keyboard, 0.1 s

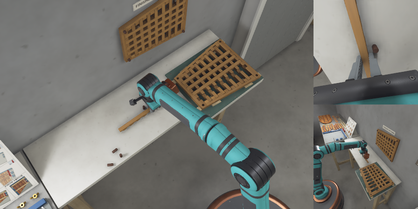R -48 1399 702, 0 100 0, -61 0 79, 17. Camera 1419, -1 89 46, 100 1 0

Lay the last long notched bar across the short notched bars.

> r10 x17
